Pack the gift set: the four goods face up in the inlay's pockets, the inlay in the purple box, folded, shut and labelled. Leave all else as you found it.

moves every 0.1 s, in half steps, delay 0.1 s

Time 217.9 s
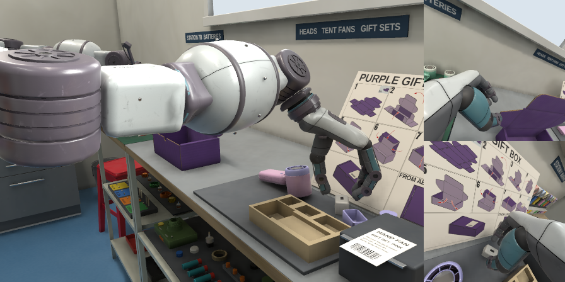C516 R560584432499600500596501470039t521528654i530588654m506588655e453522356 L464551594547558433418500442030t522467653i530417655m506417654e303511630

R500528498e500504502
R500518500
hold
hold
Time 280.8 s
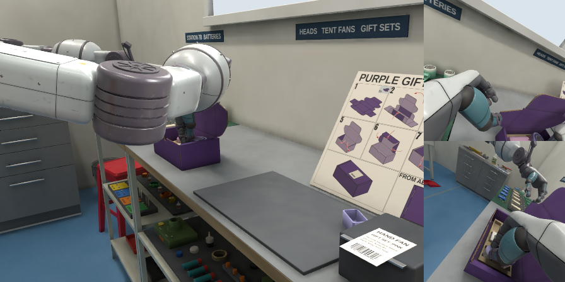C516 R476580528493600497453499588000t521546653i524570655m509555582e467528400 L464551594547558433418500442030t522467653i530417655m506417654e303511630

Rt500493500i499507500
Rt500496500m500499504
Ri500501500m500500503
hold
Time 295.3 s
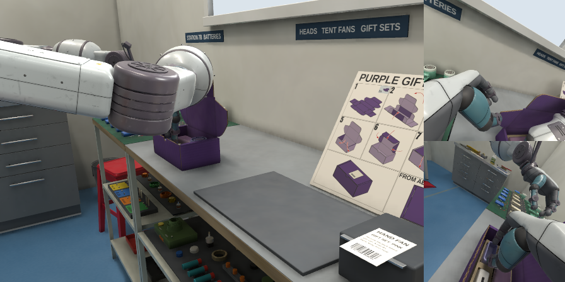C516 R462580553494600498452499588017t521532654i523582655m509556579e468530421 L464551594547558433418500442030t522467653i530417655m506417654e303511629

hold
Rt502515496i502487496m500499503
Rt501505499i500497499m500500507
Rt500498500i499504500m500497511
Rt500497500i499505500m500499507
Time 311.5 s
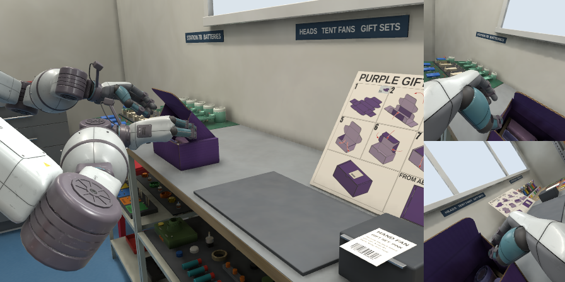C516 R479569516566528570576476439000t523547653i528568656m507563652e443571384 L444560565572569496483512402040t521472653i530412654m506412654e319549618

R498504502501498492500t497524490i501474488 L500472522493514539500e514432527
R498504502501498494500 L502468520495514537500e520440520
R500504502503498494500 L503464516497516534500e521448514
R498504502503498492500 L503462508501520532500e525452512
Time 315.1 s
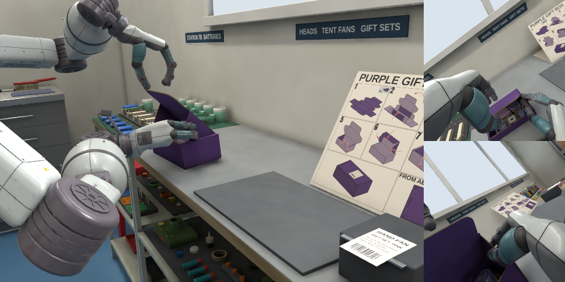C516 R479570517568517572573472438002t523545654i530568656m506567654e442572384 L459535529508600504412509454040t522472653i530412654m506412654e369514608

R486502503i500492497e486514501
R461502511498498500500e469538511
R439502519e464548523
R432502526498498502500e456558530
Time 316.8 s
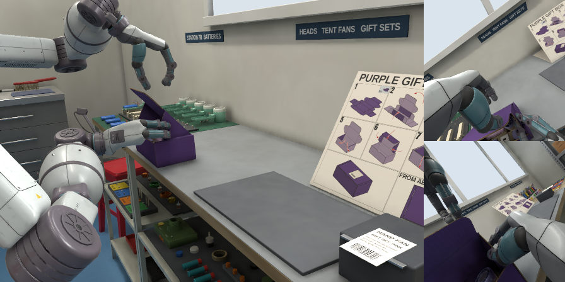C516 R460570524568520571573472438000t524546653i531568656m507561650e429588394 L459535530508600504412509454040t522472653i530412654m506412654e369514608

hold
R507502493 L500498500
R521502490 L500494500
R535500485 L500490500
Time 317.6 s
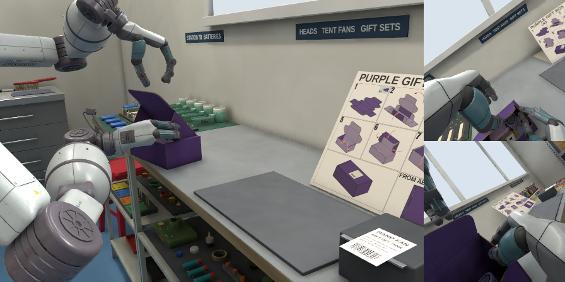C516 R468570521567520572574473438000t522547653i530568656m506562651e432584390 L459533530508600504412509454040t522472653i530412654m506412654e370513608

R541500485
R539500485
R541500485e512480479
R531500489e513482485
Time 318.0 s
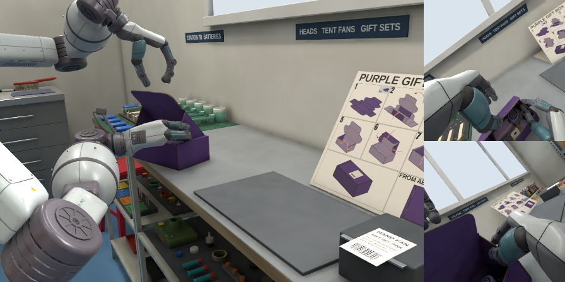C516 R476570518567520572574473439000t522548653i530567656m506562651e433581385 L459533530508600504412509454040t522472653i530412654m506412654e370513608

R518500495t500526489m500496498 L500500500
hold
hold
hold
hold
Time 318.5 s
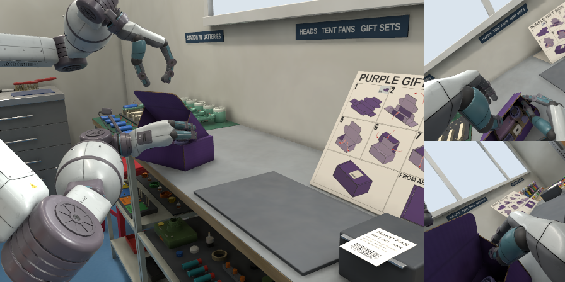C516 R479570517567520572574473439000t522548652i530568656m506563651e435579383 L459533529508600504412509454040t522472653i530412654m506412654e370513608

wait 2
L477510510
L455520518
L440526525
R500500500t500525490m501495498 L446524525
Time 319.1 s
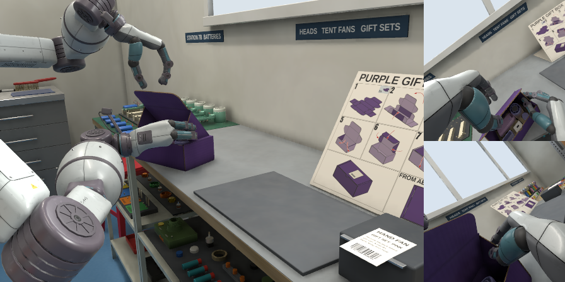C516 R479570517567520572574473439000t522548652i530568656m506563651e435579383 L453535532508600504412509454040t522472653i530412654m506412654e363516612

L470522525
L494518525
L512512525
L516506527
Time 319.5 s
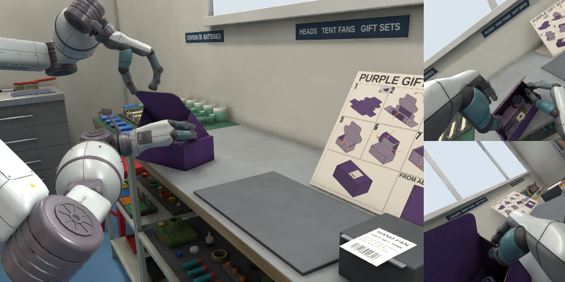C516 R479570517567520572574473439000t522548653i530568656m507563652e435579383 L448539537508600504412509454040t522472653i530412654m506412654e357518615

L516502529e487494507
L516500527e487494507
L516500529e487494507
L518500529
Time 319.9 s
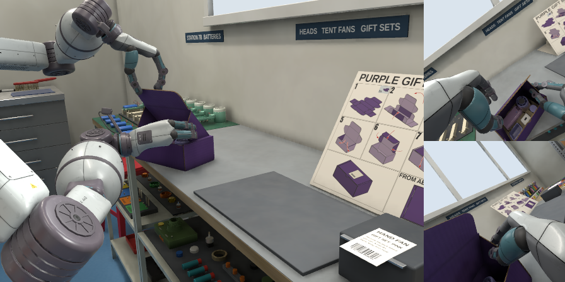C516 R479570517567520572574472439000t522548653i530568656m507563652e435579383 L451539542507600504412508454042t522474654i530412654m506412654e354517616

Ri498474489m500494497 L518502529t498497499
L520500526t498496499
L520500524
L520498520t499495499
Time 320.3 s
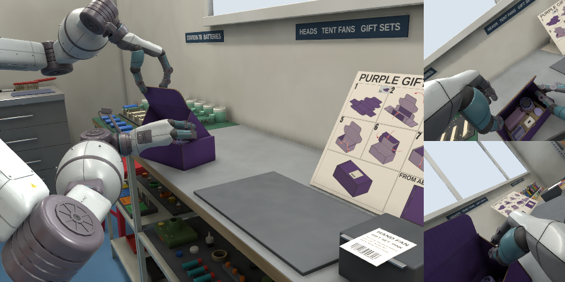C516 R479570517567520572574473439000t523547653i531567656m506562651e435579383 L454540547507600504412508454043t522475653i530412654m506412654e353517617

L506492501
L494486476t499495499
L496480446t500495500
L506482429e560486471
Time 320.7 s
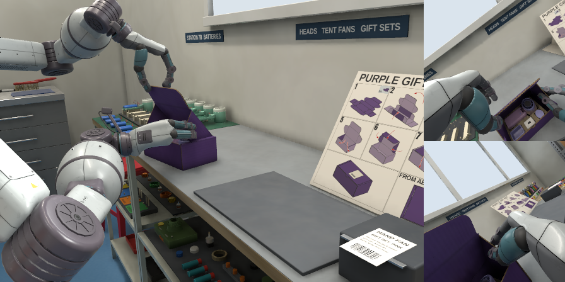C516 R479570517567520572574473438000t523547653i531567656m506561651e435579383 L456538547508600504412509454040t520473653i530412654m506412654e354517617

L515486418t501498500e573486462
L517488420t501502500e573488460
L511492445t501503500
hold
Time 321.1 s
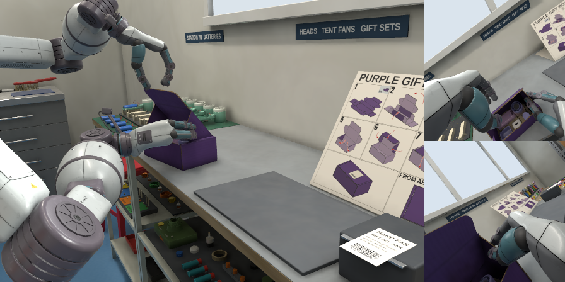C516 R479570517567520571574473438000t523547653i531567656m506561651e435580384 L458535531508600504412509454038t521470653i530412654m506412654e369515609

Rt498527489i498475488m500497498
hold
hold
hold
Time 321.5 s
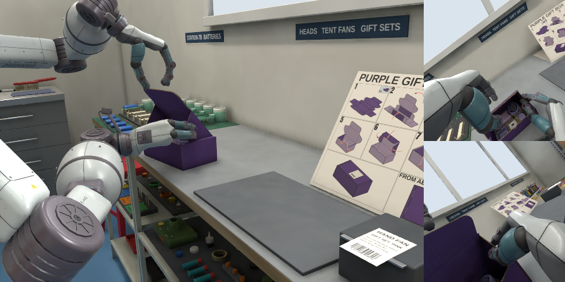C516 R479570517567520572574473438000t522547653i528567656m506561651e435580384 L458535530508600504412509454040t522472653i530412654m506412654e369515608

hold
hold
L500508496500490500500
L497518492500482500500e517486489
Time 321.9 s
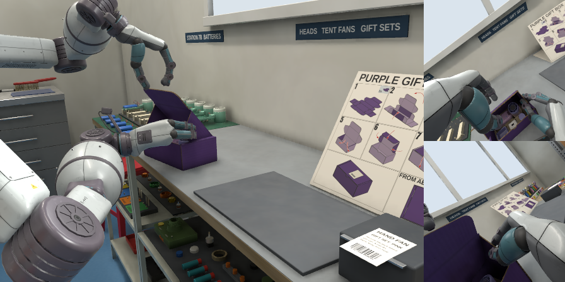C516 R479570517567520572574472438000t522547653i528567655m506561651e435580384 L458535530508600504412509454040t522472653i530412654m506412654e369515608

L497524488500476500500e521470488
L497522488502478500500e519458492
R500504498 L493524489502484498500e515468493
L489524489504490496500e508476497
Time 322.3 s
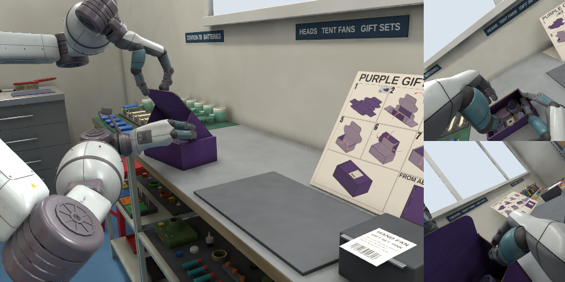C516 R479570517567520572574472438000t522547653i528567655m506561651e435579383 L457539528507600506420509441040t522472653i530412654m506412654e373510606

Rt498526489 L485526487505496494500e502474502
L485528485507498491500e502466502
L483534485509500489500e504464498
L483538485509500489500e504468500
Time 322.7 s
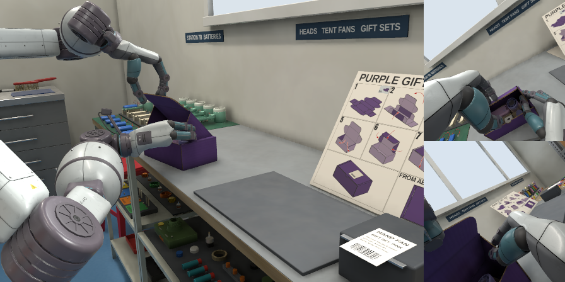C516 R479570517567520572574473438000t521546653i528566655m506561651e435580383 L455544526513599510423516439040t522472653i530412654m506411654e374505606

L485546487509500489500e509488493
L489550491509500489500e509512493
L496552496509500487500m500501501e507524493
L500552500511500487500m500501501
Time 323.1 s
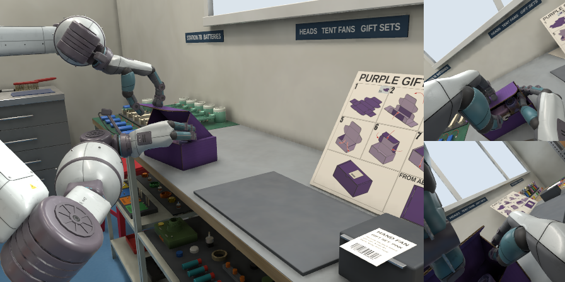C516 R479570517567520571574473438000t521546653i528566655m506561651e435579383 L452553524523596518425529441039t522472653i530412654m506412654e376502605

L504552504511500487500
L506548505511500489500
L506532505505500494500
L504516504502500498500m500499500
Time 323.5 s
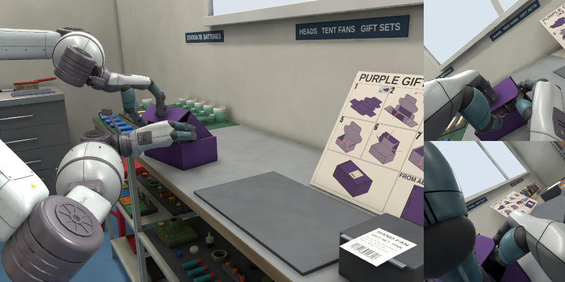C516 R479570517567520571574473438000t521546653i528566655m506561651e435579383 L453560524531592524428539443039t522472653i530412654m506412655e377506604

hold
hold
Li500500501
hold
hold
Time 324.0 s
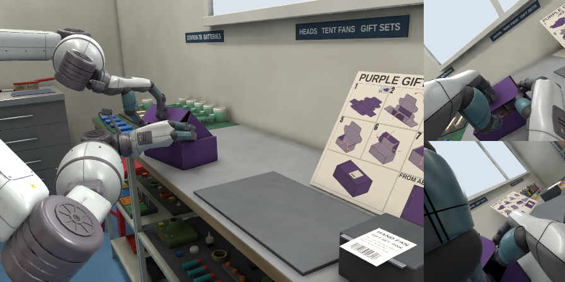C516 R479570517567520572574473438000t521546653i528566655m506561651e435579383 L454561525531592524428540443040t522472653i530412654m506411655e377507603

hold
L498486502489500513500t500502501i500498500m500499500
L496470504480500526500t500505501i500494500m500495500e479480518
L499456508475498532500t500508500i500489499m500492499e476472522
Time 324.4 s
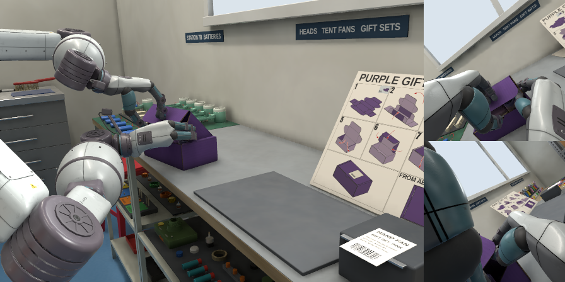C516 R479570517567520572574473438000t521546653i528566655m506561651e435579383 L453561525529593523427537442040t522472653i530412655m506411655e376507604

L501456512475498534500t500509500i500485500m500492500e479476516
L512458523473498532500i500487499e475480516
L521460536473500532500t500503500i500491500
L526464544474500530500m500499500
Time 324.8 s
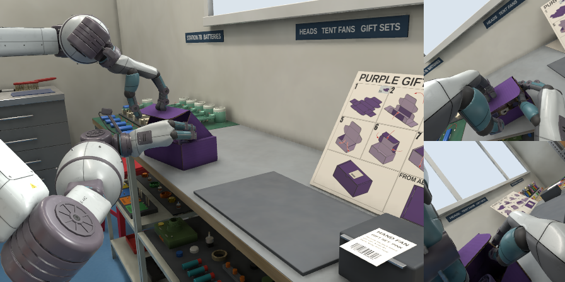C516 R479570517567520572574473438000t521546653i528566655m506561650e435579383 L453553526507600507422510438060t521481653i530400654m506403655e372502607

L528470546476500526500i500500501
L526490546484500519500i500505500
L524508548489500511500i500506500
L524522548495500506500
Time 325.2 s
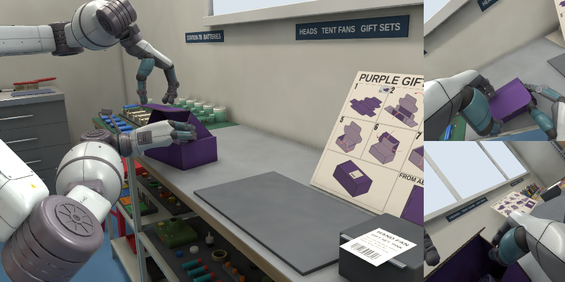C516 R479570517567520572574473438000t521546653i528566655m506561650e435579383 L458548535487599491423484438062t521482653i530399655m506402655e367501611

L522522546496500504500e485508509
L514516529e492502505
L507506511
hold
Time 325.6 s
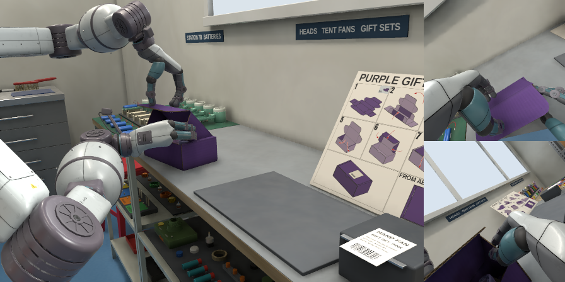C516 R479570517567520572574473438000t521546653i528566655m506561650e435579383 L462551543484598488423480439060t521482653i530401655m506402655e365503612

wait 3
Rt498527489
hold
hold
Rt498514495i501487495m500499499
Rt501500500i500499500m500499500
Rt500499500i500501500m500501500
hold
Rt499500500i500500499m500501500
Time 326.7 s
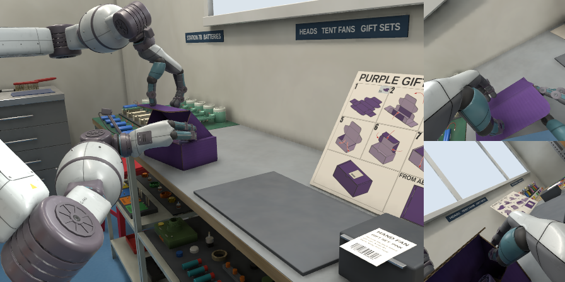C516 R479570517567520572574472438000t522545653i528568656m506561651e435579383 L462551543485598488423481439060t521482653i530401655m506402655e365503612

Rt499499500i500501500m500502500
Rt499496499i499505499m500505500
Rt499491499i500512499m500511502
Rt500489499i501515499m500515503
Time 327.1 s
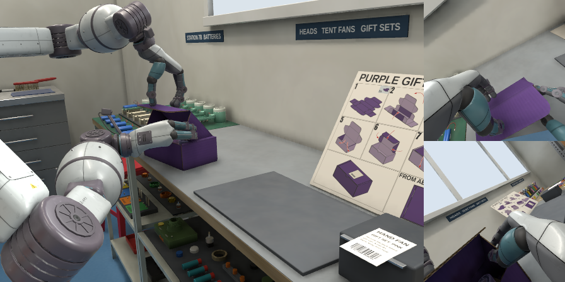C516 R479570517567520572574472439009t521541653i527573655m506567651e435579383 L462551543485598488423481438060t521482653i530401655m506402655e365502612

Rt500489500i502512500m500516503
Rt501489501i502509500m500515502
Rt500489501i501509500m500514501
Rt500489500i500510500m500513500 Lt500500499
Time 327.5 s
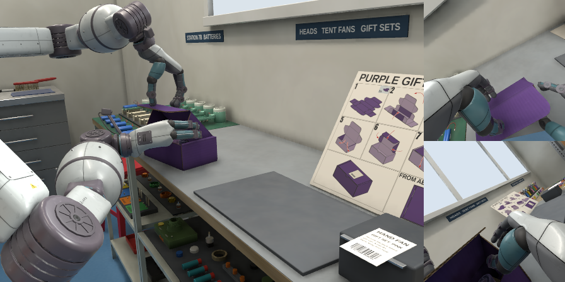C516 R479570517567520572574472439040t521527653i530587655m506587654e435579383 L462551543485598488423481438060t521482653i530401655m506402655e365502612

Rt500489500i500511500m500512500
Rt500489500i500511500m500511500
Rt500493500
Rt500497500
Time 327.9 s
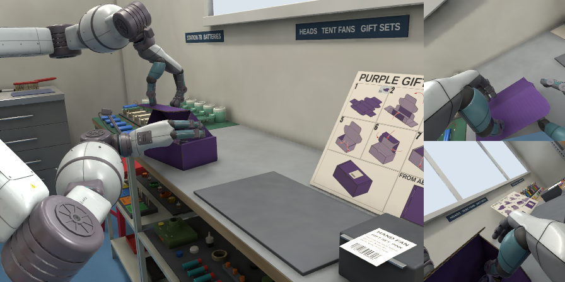C516 R479570517567520572574472439066t521515653i530601655m506600654e435579383 L462551543485598488423481439060t521482652i530401655m506402655e365503612

Ri500501500 Lt500500501
hold
hold
hold
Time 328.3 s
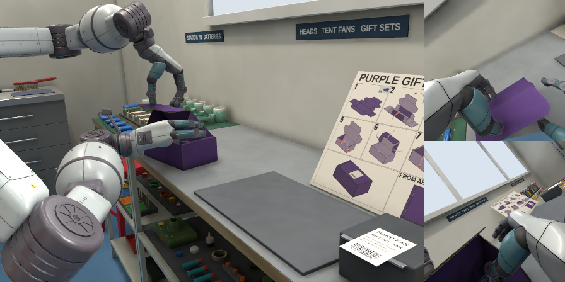C516 R479570517567520572574472439067t521514653i530602655m506601654e435579383 L462551543485598488423481438060t521482653i530401655m506402655e365502612

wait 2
Lt500501500
R502500502498500502500
R502502506498500504500
R505502508497500508500
R505504510497502510500
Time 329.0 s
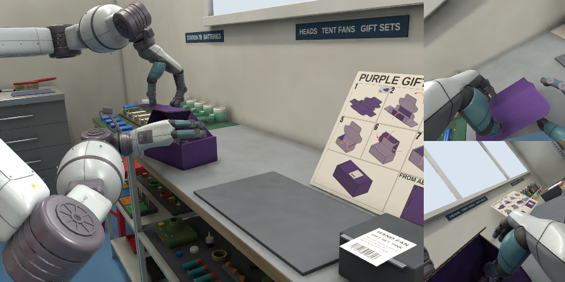C516 R479571518566523571575474439067t521514653i530602655m506601654e435579384 L462551543485598489423481438060t521482653i530401655m506402655e365503612

R505502510497502510500
R505502510497502508500
R505500508497500508500
R505502508497500510500
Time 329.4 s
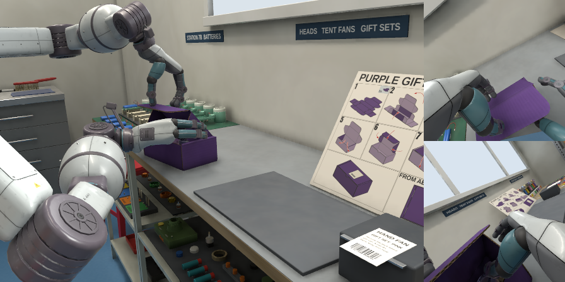C516 R480571519566528570575477439067t521514653i530602655m506601654e435580386 L462551543485598488423481438061t521482653i530401655m506402655e365502612

R505504508497500510500
R505504510497502508500
R505502510497502508500
R505502510497500510500e509496513
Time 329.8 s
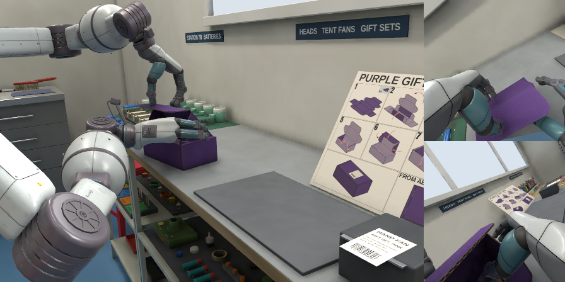C516 R481572521564533569577480439067t521514653i530602655m506601654e436580389 L462551543485598489423481438061t521483653i530401655m506402655e365502612

R505502508497500510500e509494511
R505504508495500508500e507496513
R505502510495502508500e505498516
R505502510497502510500
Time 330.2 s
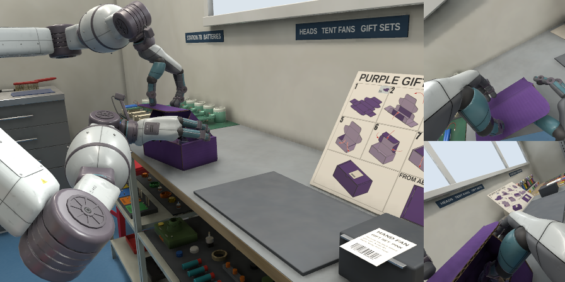C516 R482573523562539568578484439067t521514653i530602655m506601654e437580391 L462551543485598489423481438061t521483653i530401655m506402655e365502612

R507502509497502510500
R507504507497500510500
R505502508497500508500 Lt500499500
R505502510497500508500
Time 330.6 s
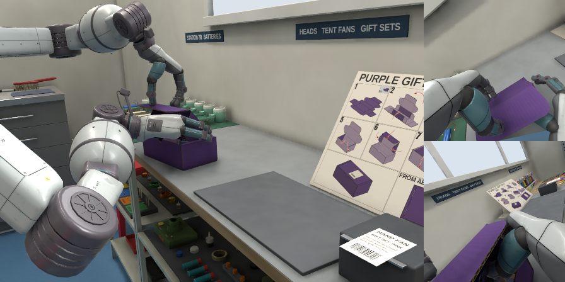C516 R483574524559545567578488439067t521514653i530602655m506601654e438580394 L462551543485598488423481438061t521483653i530401655m506402655e365502612

R503502508497502506500
R502502504498500504500
hold
hold
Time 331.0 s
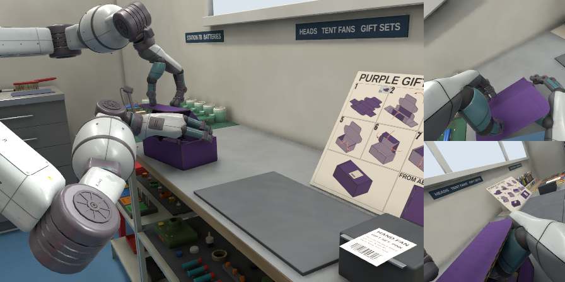C516 R484574526558548566579490439067t521514653i530602655m506601654e438580396 L462551543485598488423481439060t521482653i530401655m506402655e365502612

hold
hold
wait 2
R502506502
R502512502
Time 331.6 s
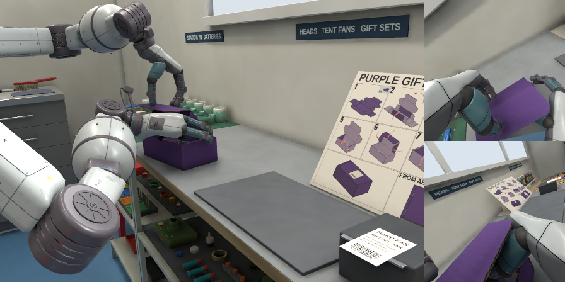C516 R484574526558548566579490439067t521514653i530602655m506601654e438580396 L462551543485598488423481438060t521482653i530401655m506402655e365502612

R502516502
R502514502
R506512503e502498502
R512508503500502498500e504496502
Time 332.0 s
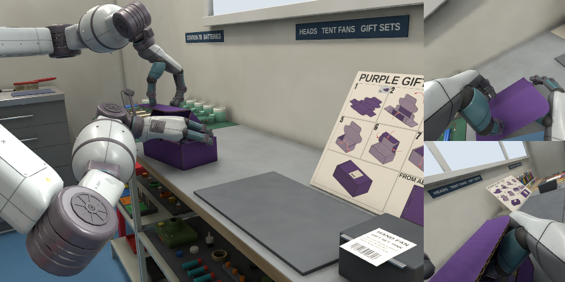C516 R484576526557547567579491439067t525515653i530602655m506601654e438580396 L462551543485598489423481438060t522482653i530401655m506402655e365502612

R518506502502502496500t495500500e504496500 Lt500501500
R520506502
R518506502500500496500t494500500
R518506502500500496500t493501499
